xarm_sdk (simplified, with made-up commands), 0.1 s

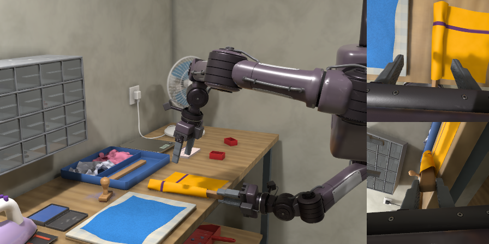R 464 -55 837, 100 -4 -1, -2 -41 -91, 27. L 591 -28 971, 26 -1 -97, -6 -100 0, 81. Base. Camera 75 1174 1405, 38 -89 -24, -92 -39 -1
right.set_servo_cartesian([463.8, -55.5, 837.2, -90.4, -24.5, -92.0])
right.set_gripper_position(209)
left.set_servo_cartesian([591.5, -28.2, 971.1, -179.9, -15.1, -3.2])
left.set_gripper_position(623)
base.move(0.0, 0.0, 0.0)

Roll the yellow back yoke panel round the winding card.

right.set_servo_cartesian([463.1, -57.4, 837.5, -90.3, -16.0, -92.0])
right.set_gripper_position(159)
left.set_servo_cartesian([591.6, -28.3, 970.9, -179.9, -15.1, -3.2])
base.move(0.1, 0.0, 0.0)
